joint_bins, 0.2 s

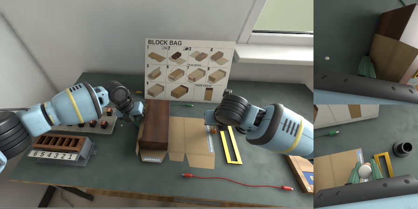R joints 72 45 -64 114 36 -93 63, 513 -248 63, 41 -17 -90, -10 -99 14, 27. L joints 89 26 -82 79 84 -69 44, 535 76 17, -4 -34 -94, -9 -94 34, 0. Torso joints 435. Base. Head 0 49. Camera 176 0 563, 66 0 -75, 0 -100 0

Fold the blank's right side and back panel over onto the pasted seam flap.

129 128 129 129 129 126 129 1 128 128 128 128 128 128 128 0 128 128 128 128 128 128
